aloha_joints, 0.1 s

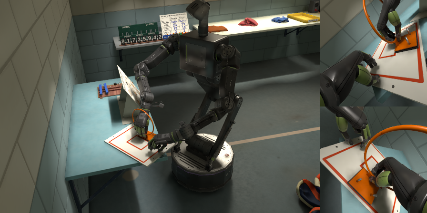R joints 63 16 -85 73 40 -52 50, 580 -5 746, -1 2 -100, 94 33 -1, 0, tips 16 42 124, 21 58 126, 5 54 125, -12 51 121, -28 52 109. L joints 39 21 -31 55 88 -45 -67, 631 137 739, 26 -32 -91, -57 71 -41, 29, tips 15 -25 124, 24 -69 125, 6 -70 125, -10 -40 66, -22 -39 59. Torso joints 380. Base. Camera 1428 1037 1724, -59 -62 -51, -70 71 -6
[0.687, 0.369, -0.539, 0.953, 1.540, -0.784, -1.162, 0.31, 0.015, -0.025, 0.124, 0.024, -0.069, 0.125, 0.006, -0.070, 0.125, -0.010, -0.040, 0.066, -0.022, -0.039, 0.059, 1.107, 0.286, -1.485, 1.272, 0.690, -0.912, 0.868, 0.00, 0.016, 0.042, 0.124, 0.021, 0.058, 0.126, 0.005, 0.054, 0.125, -0.012, 0.051, 0.121, -0.028, 0.052, 0.109, 0.380, 0.000, 0.000, 0.000]

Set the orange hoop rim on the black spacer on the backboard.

[0.680, 0.362, -0.534, 0.933, 1.548, -0.783, -1.190, 0.45, 0.014, -0.011, 0.125, 0.024, -0.069, 0.125, 0.006, -0.070, 0.125, -0.010, -0.040, 0.066, -0.021, -0.039, 0.060, 1.108, 0.283, -1.484, 1.267, 0.693, -0.911, 0.863, 0.00, 0.017, 0.040, 0.124, 0.021, 0.059, 0.126, 0.005, 0.055, 0.125, -0.012, 0.051, 0.121, -0.028, 0.053, 0.109, 0.380, 0.000, 0.000, 0.000]
